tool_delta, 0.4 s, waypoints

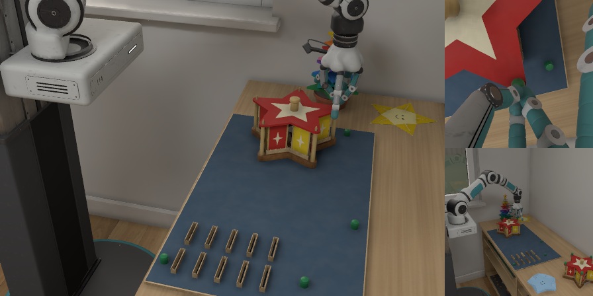R 303 651 1245, 1 100 0, 100 -1 6, 0, tips 0 -5 146, 101 -33 139, 5 3 150, -7 5 148, -105 -34 136. Base. Camera 1561, 0 54 84, 100 0 0

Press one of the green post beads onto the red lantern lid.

R500497509501500500544t500532471i500500500m474469469r523472471l510503507 B500500500
